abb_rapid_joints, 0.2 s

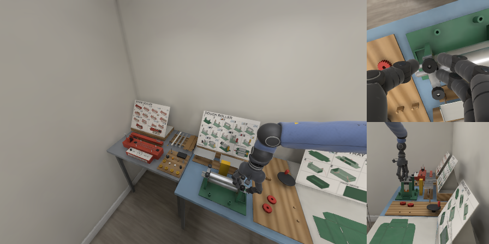R joints 102 33 -114 126 -69 -2 109, 587 -114 175, 0 1 -100, 32 95 1, 28, tips 0 -26 177, 15 24 178, -15 25 178. Torso joints 793. Base. Camera 138 31 828, 75 35 -56, 42 -91 0
MoveAbsJ [101.9,33.1,-114.4,125.5,-69.4,-2.2,108.9], vmax, fine, tool0;
g_MoveTo 27.9;
Set_thumb [0.0,-25.9,176.6];
Set_index [15.2,24.3,177.6];
Set_middle [-15.2,24.7,178.0];
Set_torso [793.3];
Set_base [0.0,0.0,0.0];

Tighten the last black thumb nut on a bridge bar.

MoveAbsJ [102.8,32.5,-115.7,125.3,-68.5,-1.8,85.3], vmax, fine, tool0;
g_MoveTo 28.0;
Set_index [15.2,24.4,177.6];
Set_middle [-15.2,24.8,177.9];
Set_torso [794.5];
